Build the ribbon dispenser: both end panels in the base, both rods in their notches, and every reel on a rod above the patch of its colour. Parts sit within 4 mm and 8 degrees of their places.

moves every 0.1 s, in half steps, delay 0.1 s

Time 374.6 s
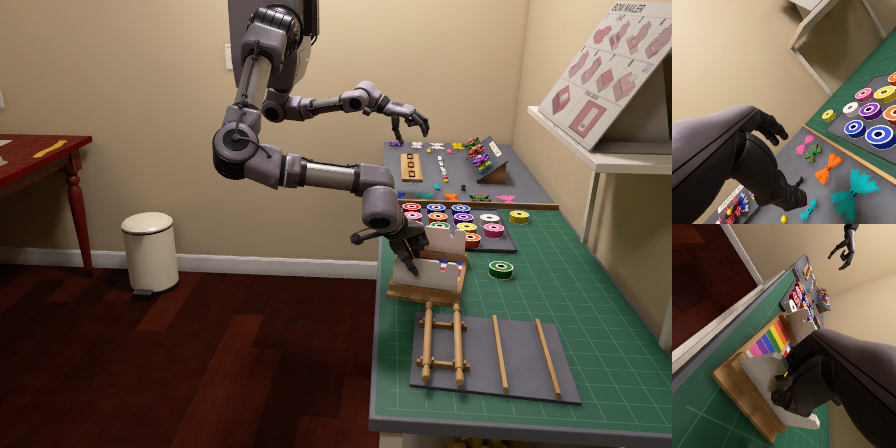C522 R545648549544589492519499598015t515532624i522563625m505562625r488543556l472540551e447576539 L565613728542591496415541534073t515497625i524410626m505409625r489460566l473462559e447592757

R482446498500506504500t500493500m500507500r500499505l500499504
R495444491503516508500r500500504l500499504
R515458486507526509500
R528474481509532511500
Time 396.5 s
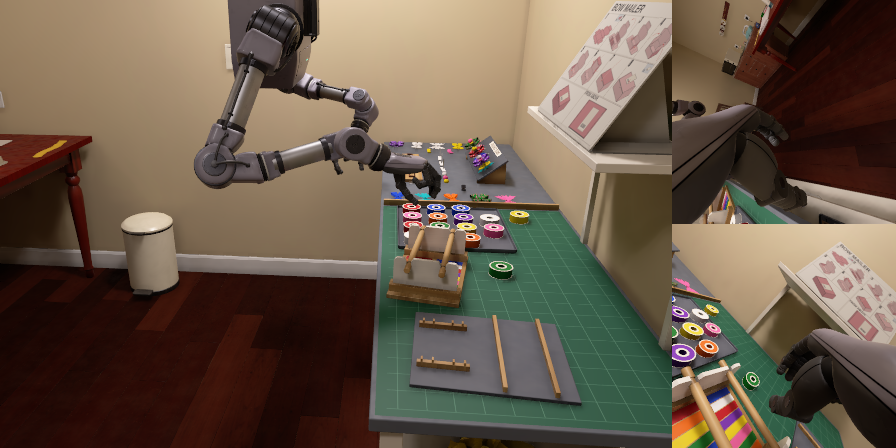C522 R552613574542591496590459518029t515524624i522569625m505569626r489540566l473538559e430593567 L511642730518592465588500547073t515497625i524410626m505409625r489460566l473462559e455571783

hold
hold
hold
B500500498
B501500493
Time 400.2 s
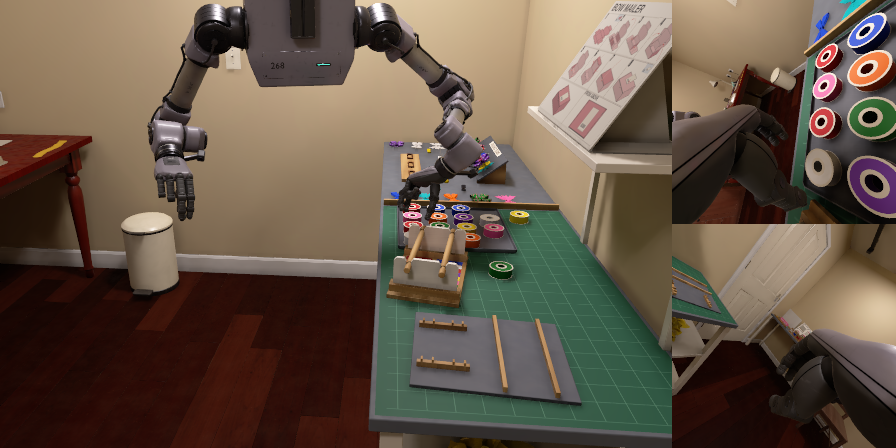C522 R415613544507591458540459418029t515524624i522569625m505569626r489540566l473538559e376593660 L556642626470592475564501423073t515497625i524410626m505409625r489460566l473462559e591572692

hold
hold
L500504500
L502520500
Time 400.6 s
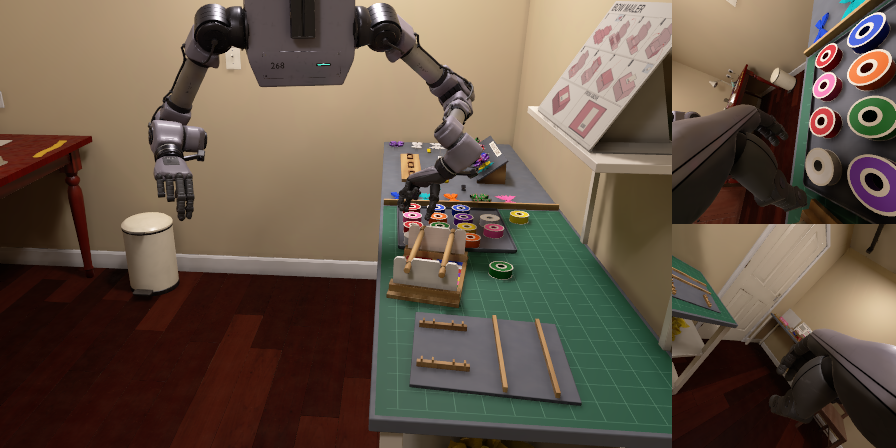C522 R415613544507591458540459418029t515524624i522569625m505569626r489540566l473538559e377593660 L556642626470592475564500423073t515497625i524410626m505409625r489460566l473462559e592572692

L500536498
L498542498
L498536498
L502522500
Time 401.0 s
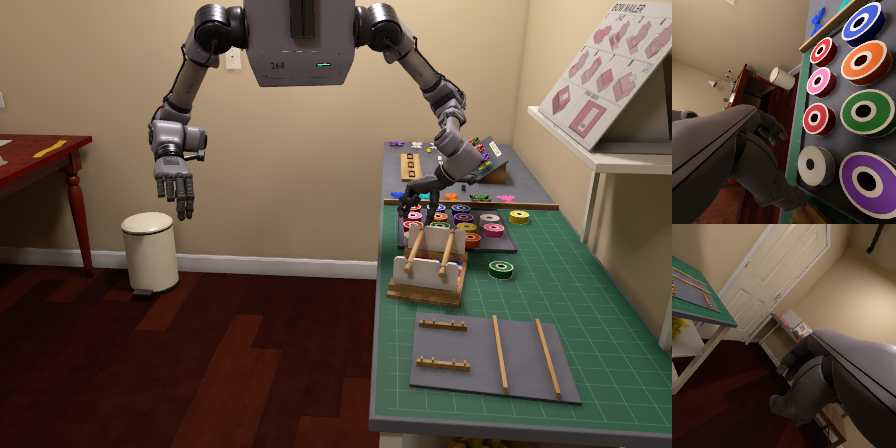C522 R414613544507591458540459418029t515524624i522569625m505569626r489540566l473538559e377593660 L556648625469592475564501423073t515497625i524410626m505409625r489460566l473462559e585579692

hold
hold
L500500500
L500504500
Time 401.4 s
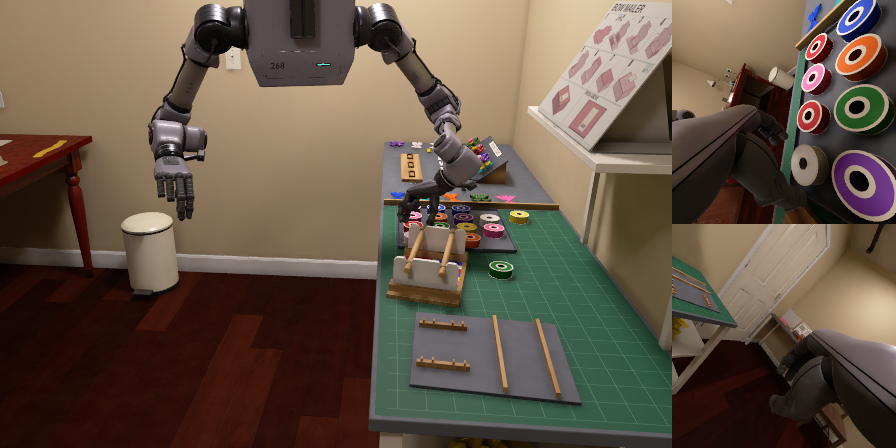C522 R415613544507591458540459418029t515524624i522569625m505569626r489540566l473538559e377593660 L556651625470592475564501423073t515497625i524410626m505409625r489460566l473462559e582582692

L500522500
L502540498498500498500i500501500m500502500
L498548500t500496500i500505500m500505500
L498542500t500493500i499508500m500508500
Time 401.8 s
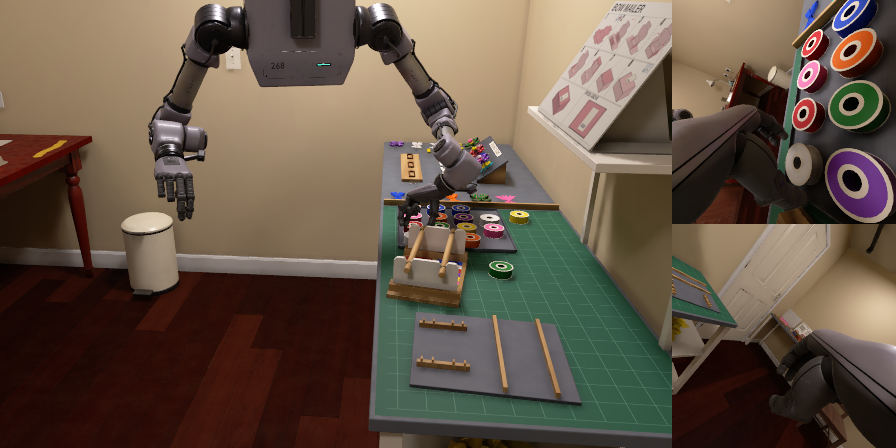C522 R415613544507591458540459418029t515524624i522569625m505569626r489540566l473538559e377593660 L556655625470592475564500423073t515497625i524410626m505410625r489460566l473462559e577585692

L500526500t500490500i499510500m500510500
Lt500490500i499510500m500511500
Lt500490500i500505500m500505500
Lt500499500i500501500m500500499
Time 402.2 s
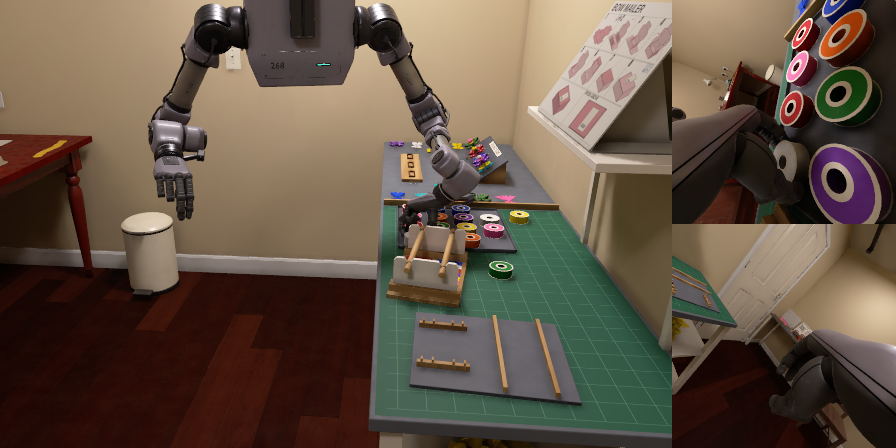C522 R414613544507591458540459418029t515524624i522569625m505569626r489540566l473538559e377593660 L556661625470592474564499423054t515489625i523420626m505420626r489460566l473462559e572589691

Lt501493499i500502499m500502499r500500499l500500499
Lt501488498i500506499m500506498r500500497l500500497
L500496500t501486499m500507499
L502470500t501485498i499509499m500509498r500500497l500500498
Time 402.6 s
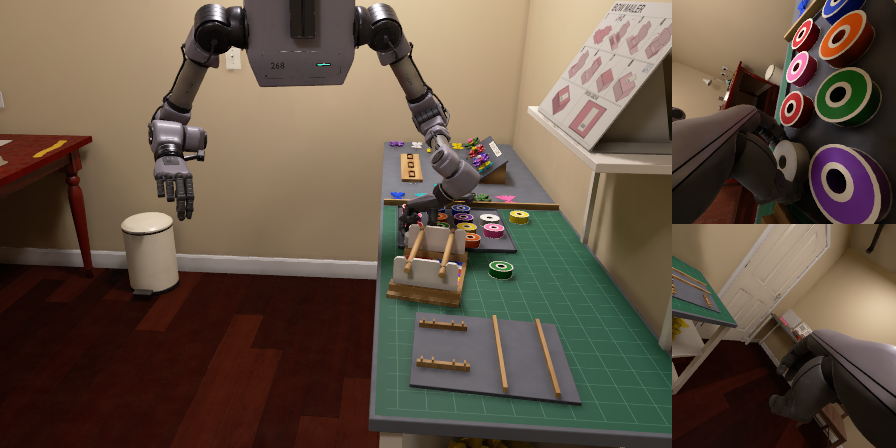C522 R415613544507591458540459418029t515524624i522569625m505569626r489540566l473538559e377593660 L556661625470592475564499423053t515488624i523420625m505420625r489460565l473462558e572589691

L502440500502498500500m500509499r500500497l500500498
L508420497506492501500l500500498
L511418493512482503500r500500497l500500498
L515434488519474504500
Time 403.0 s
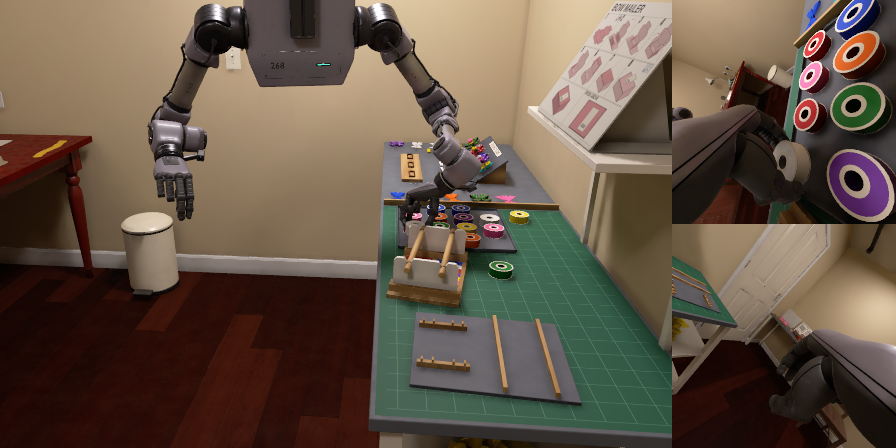C522 R414613545507591459540459418029t515524624i522569625m505569626r489540566l473538559e376593660 L557651625471593476566500424052t515488624i523421625m505421625r489460561l473462555e582581692

L517456488523470503500r500499497l500499498
L517468486525468503500
L518470486525468503500
L520470486523468503500r500499499l500499498
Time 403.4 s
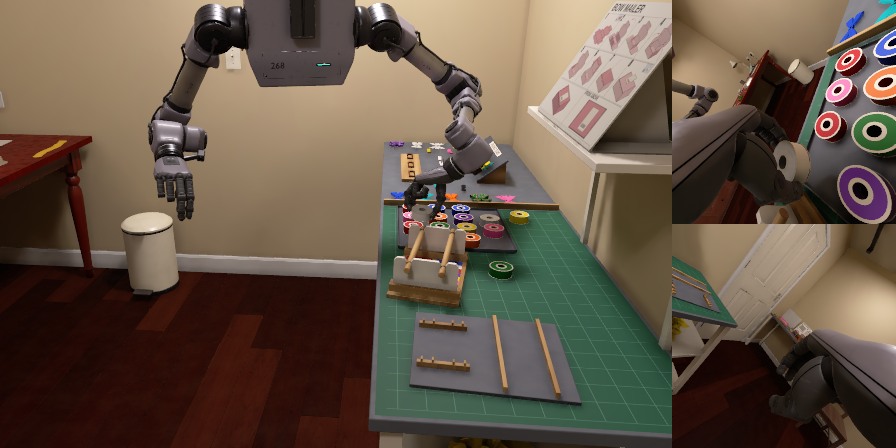C522 R414613544507591458540459418029t515524624i522569625m505569626r489540566l473538559e376593660 L560640623474595484579512440052t515488624i523421625m505421625r488459558l473461553e597567687

L521472488523468503500
L515478490518474502500
L511484493514482502500r500499499
L504492496506490501500
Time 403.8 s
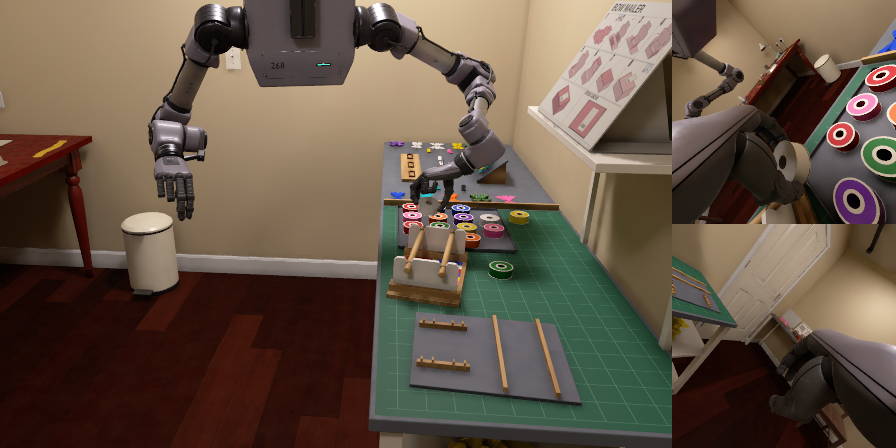C522 R415613544507591458540459418029t515524624i522569625m505569626r489540566l473538559e376593660 L564634621475597494590521461052t515488624i523421625m505421625r488458557l472460551e604558683

hold
L500500502500500500500
hold
hold
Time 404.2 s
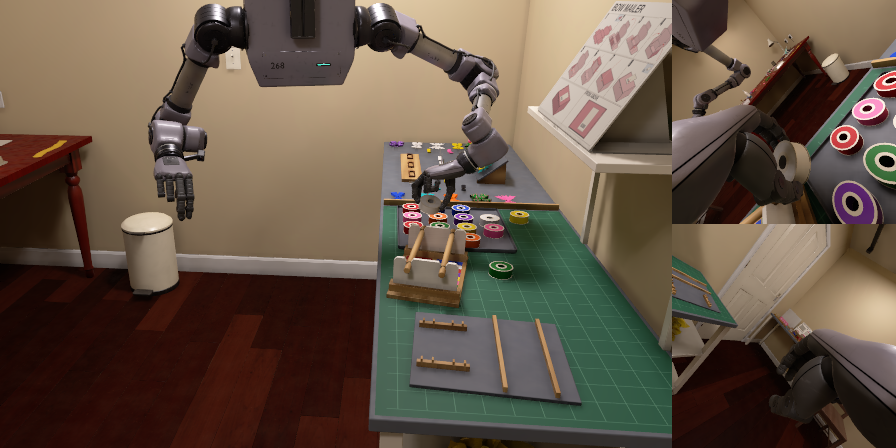C522 R415613544507591458540459418029t515524624i522569625m505569626r489540566l473538559e377593660 L564633620474597496591523466052t515488624i523421625m505421625r488457556l472460551e605556682

B502498503
B504496509
B508492517
B511489524
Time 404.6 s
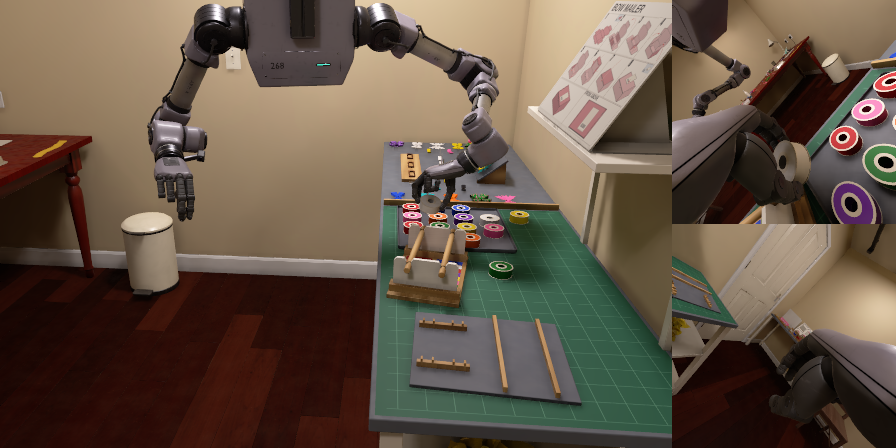C522 R415613543508591459541459418029t515524624i522569625m505569626r489540566l473538559e376593658 L564633621474597496592523467052t515488624i523421625m505421625r488457556l472460551e605556683

B515485531
B518482538
B521479543
B525477550
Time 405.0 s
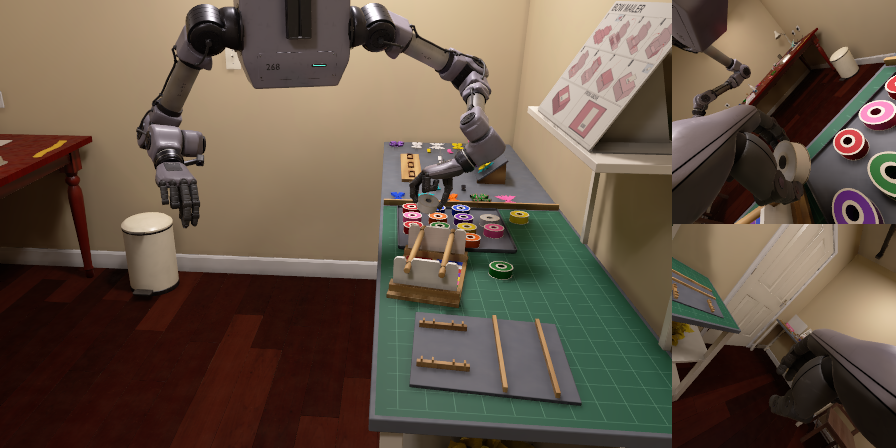C522 R420613532511591459547459422029t515524624i522569625m505569626r489540566l473538559e372593644 L563633622475597493594523474052t515488624i523421625m505421625r488457556l472460551e598556687

B527475555
B530473560
L500500500 B533469566
B535468569
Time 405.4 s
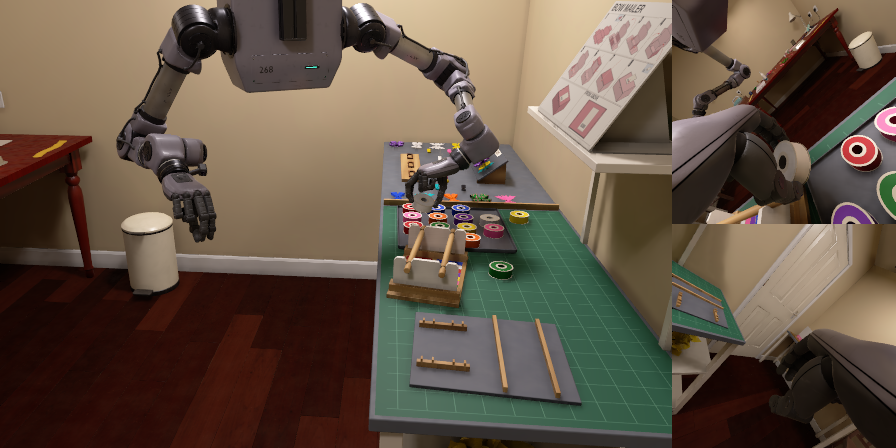C522 R431613515516591461557459429029t515524624i522569625m505569626r489540566l473538559e368593615 L560633623476597490597523487052t515488624i523421625m505421625r488457556l472460551e584556693

B537466575
B539465579
B540464581
B543462584
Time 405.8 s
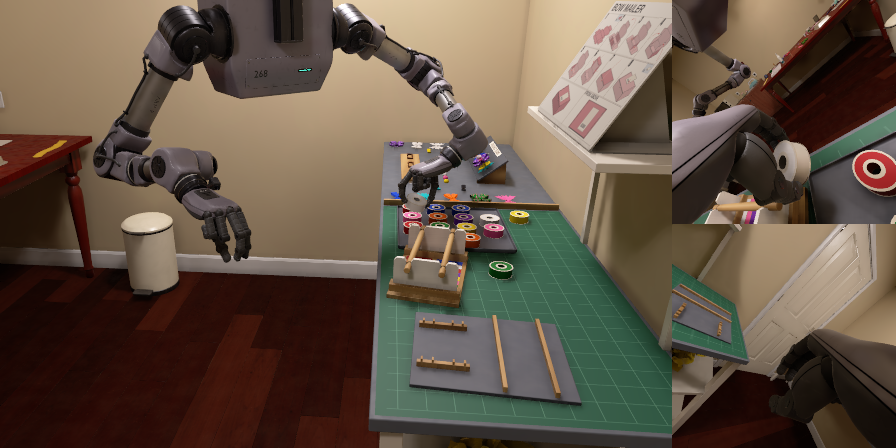C522 R454613489525591466572459444029t515524624i522569625m505569626r489540566l473538559e369593576 L554633624479597485597523510052t515488624i523421625m505421625r488457556l472460551e564556698

B544461585
B545460588
B544461588
B545461589
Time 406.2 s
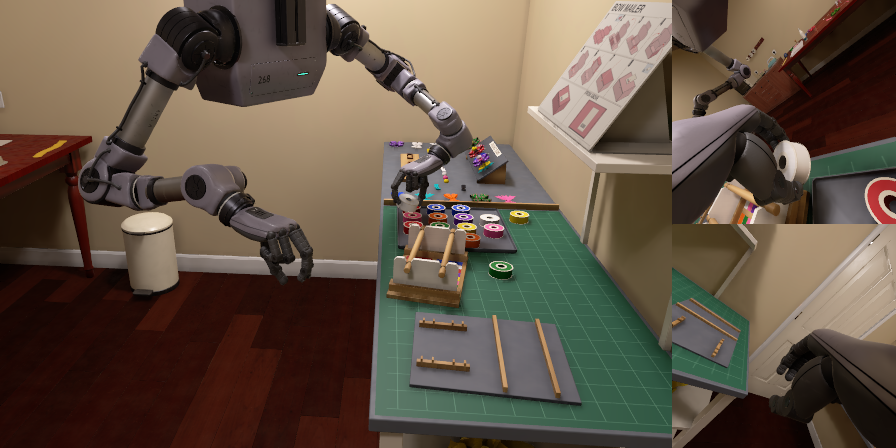C522 R484613468532591473584459464029t515525624i522569625m505569626r489540566l473538559e381593532 L549633624483597480591523533052t515488624i523421625m505421625r488457556l472460551e540556697

B545460590
B545460589
B544461586
B544461587
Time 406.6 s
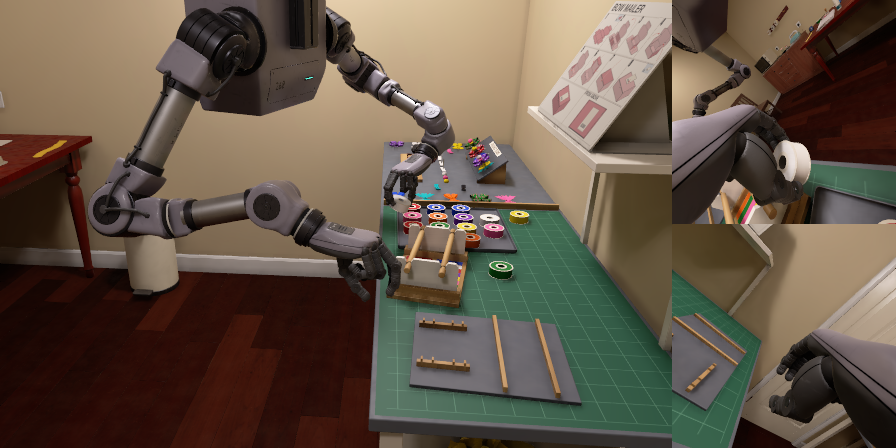C522 R516613457538591481590459483029t515525624i522569625m505569626r489540566l473538559e404593491 L544633623488597477582523553052t515488624i523421625m505421625r488457556l472460551e515556691

B542463583
B541464582
B539465577
B537466574
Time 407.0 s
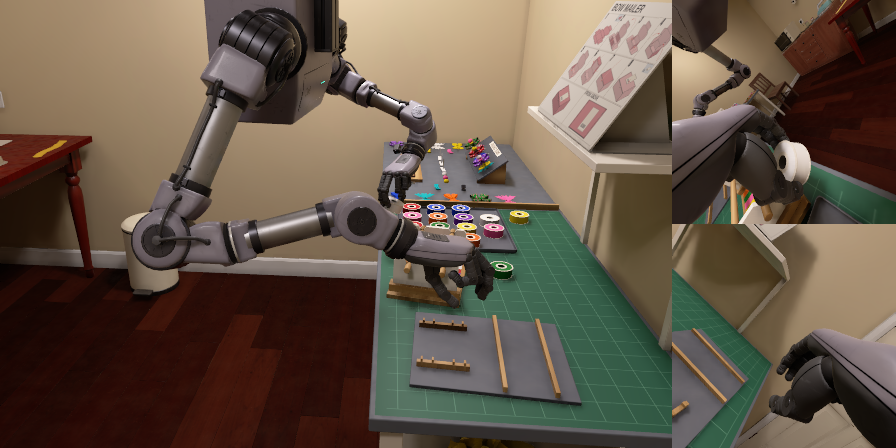C522 R552613453541591491591459506029t515524624i522569625m505569626r489540566l473538559e434593459 L539633620494597475566523571052t515488624i523421625m505421625r488457556l472460551e495556680

B534468569
B531472563
B529474558
B526476553
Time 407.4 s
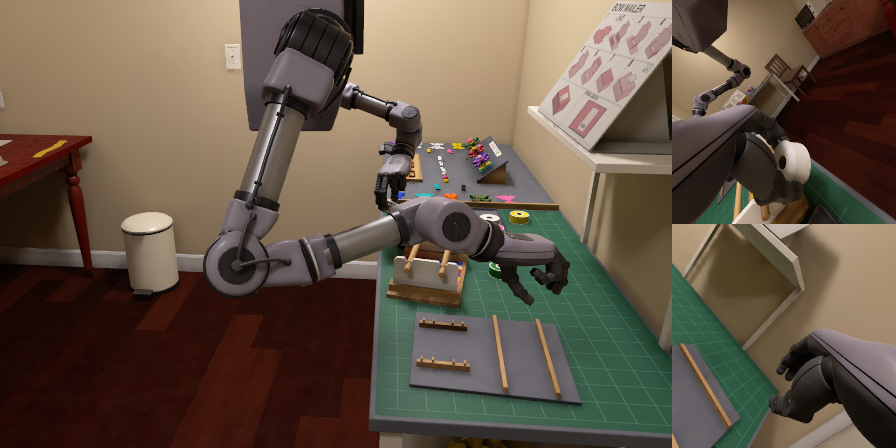C522 R586613457542591500587459526029t515524624i522569625m505569626r489540566l473538559e466593438 L535633617500597474548523585052t515488624i523421625m505421625r488457556l472460551e480556667

B523478547
B519481541
B517483535
B513487528
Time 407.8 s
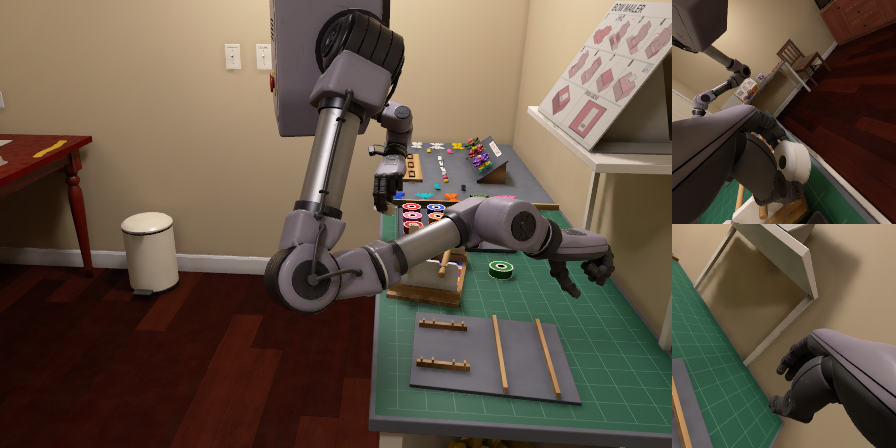C522 R606613463542591506583459538029t515524624i522569625m505569626r489540566l473538559e489593427 L533633614504597474536523591052t515488624i523421625m505421625r488457556l472460551e472556657

B510490521
B506493514
B503496507
hold
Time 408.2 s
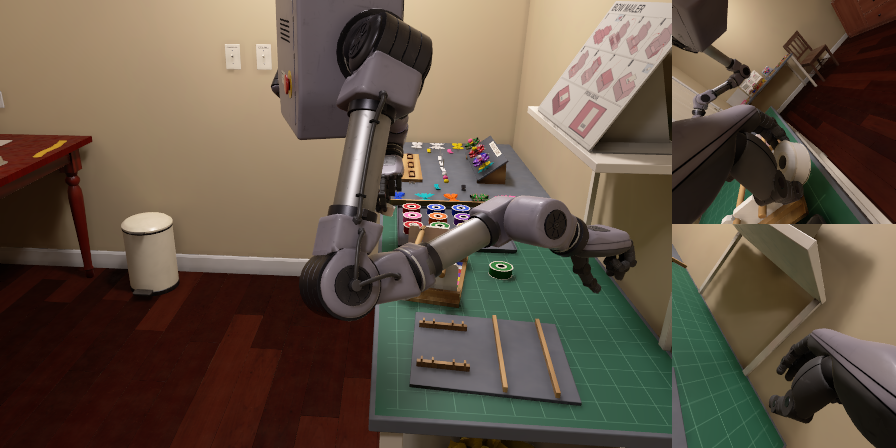C522 R615613467541591509580459544029t515524624i522569625m505569626r489540566l473538559e501593424 L532633613505597475530523593052t515488624i523421625m505421625r488457556l472460551e468556651

hold
hold
hold
L512504503497494506500
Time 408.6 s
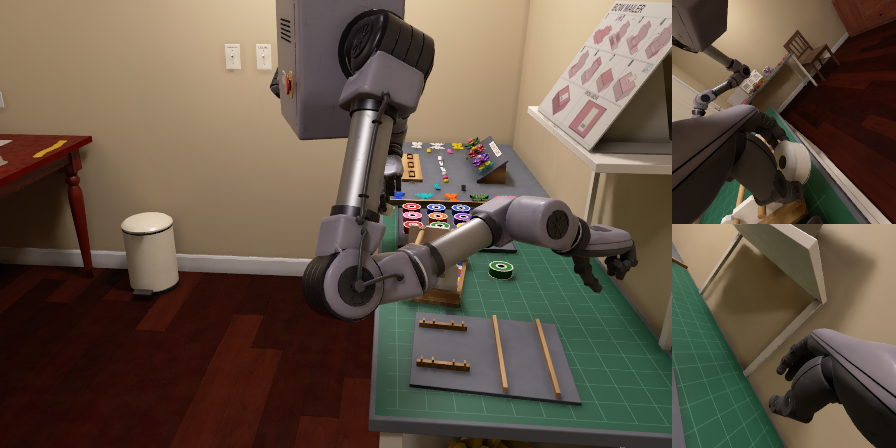C522 R615613467541591509580459544029t515524624i522569625m505569626r489540566l473538559e501593423 L531633613505597475530523593052t515488624i523421625m505421625r488457556l472460551e468556651

L525510507492486515500
L537516508488480521500
L543518507487478524500
L547520509487478526500
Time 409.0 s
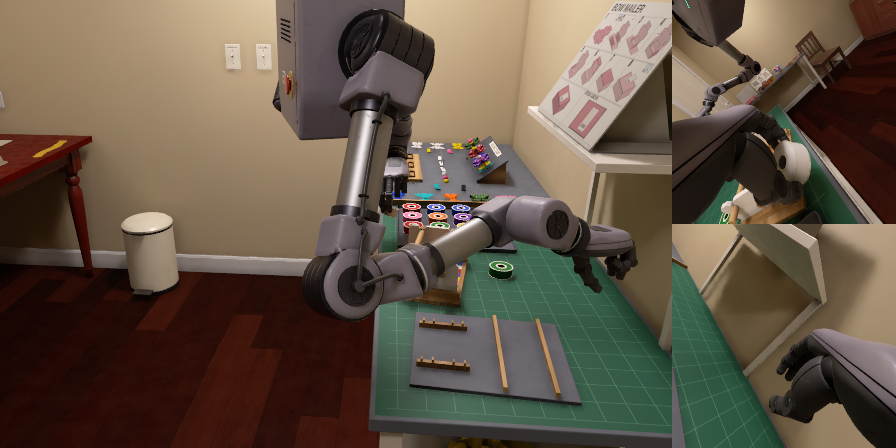C522 R615613467541591509580459544029t515524624i522569625m505569626r489540566l473538559e501593423 L535634614501596471522528593052t515488624i523421625m505421625r488457556l472460551e470567645

L545520509485476526500
L543518509485476526500
L541518509485476528500
L539516510487476528500
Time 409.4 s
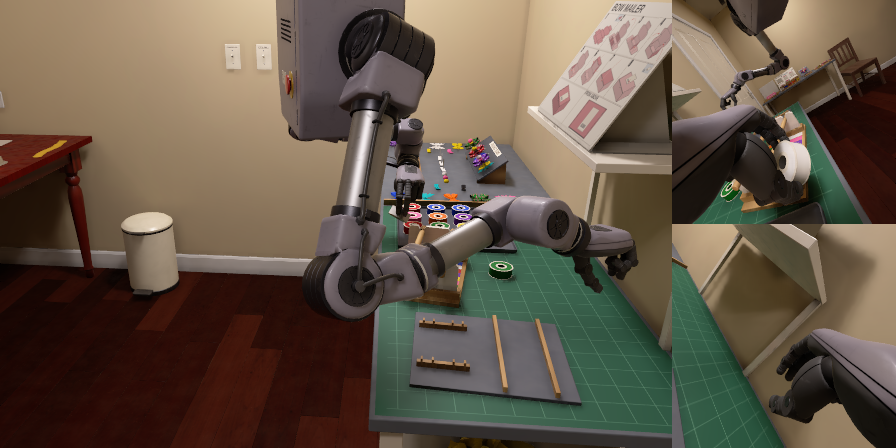C522 R615613467541591509580459544029t515524624i522569625m505569626r489540566l473538559e501593424 L544639615488590459497541591052t515488624i523421625m505421625r488457556l472460551e480582637

L535516508487476526500
L531516508487476526500
L529514507487476526500
L527512507487476526500
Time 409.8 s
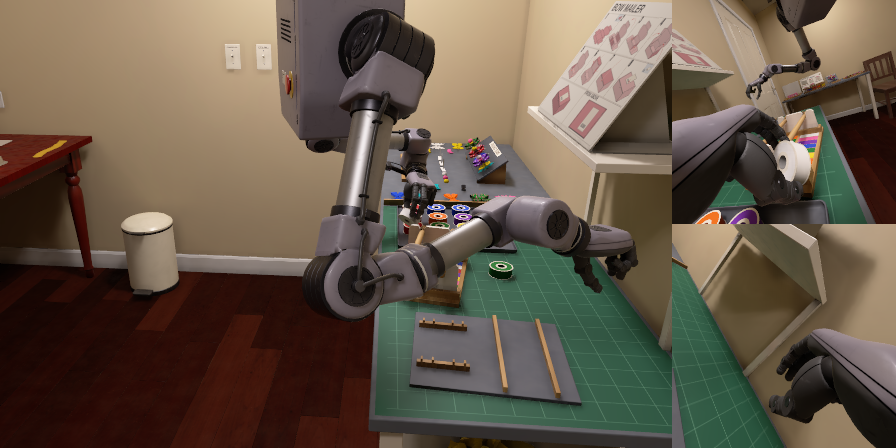C522 R615613467541591509580459544029t515524624i522569625m505569626r489540566l473538559e501593423 L552642617479582446473548584052t515488624i523421625m505421625r488457556l472460551e491587632

L523512507485476528500
L521512508485476528500
L519510506487476526500
L517510506487476526500
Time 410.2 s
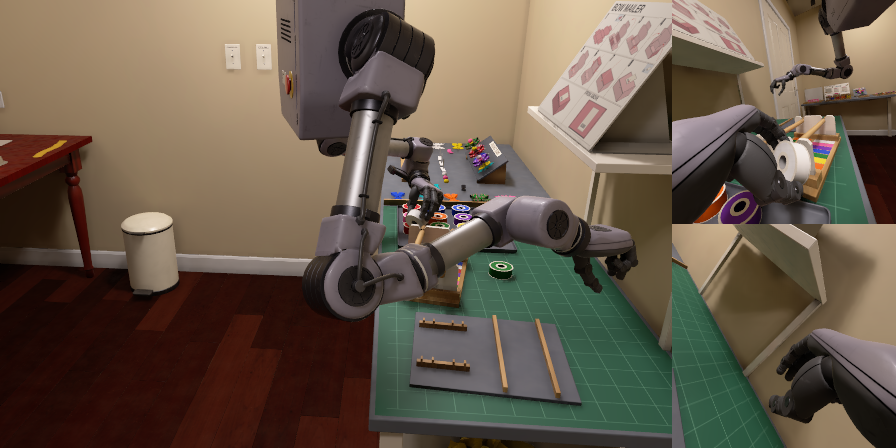C522 R615613467541591509580459544029t515524624i522569625m505569626r489540566l473538559e501593423 L557644618474571434450549572052t515488624i523421625m505421625r488457556l472460551e498589630

L515510504487474526500
L513508505485474526500
L509508505485476526500
L506506503487476526500
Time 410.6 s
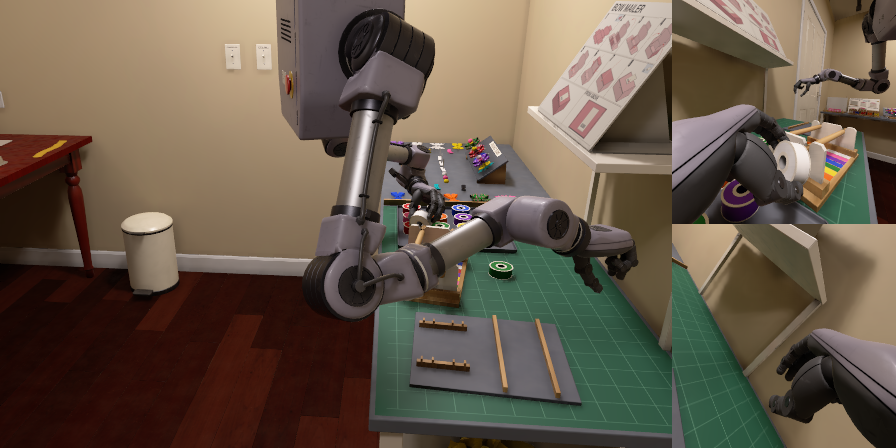C522 R615613467541591509580459544029t515524624i522569625m505569626r489540566l473538559e501593423 L560645618475559423430544556052t515488624i523421625m505421625r488457556l472460551e501589630

L506506503487476526500
L504506504487476526500
L506506503485478526500
L504506504488482521500
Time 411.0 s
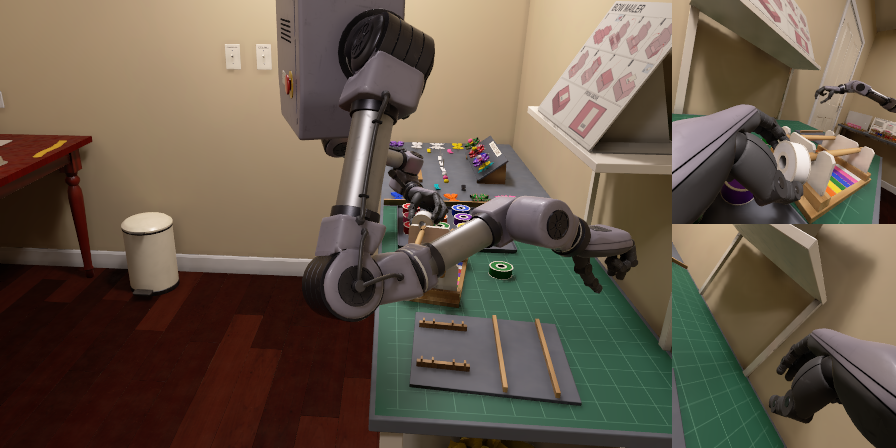C522 R615613467541591509580459544029t515524624i522569625m505569626r489540566l473538559e501593423 L561646619479546414415534539052t515488624i523421625m505421625r488457556l472460551e501589630

L504504502492486515500
L502502502497492506500
hold
L500500500
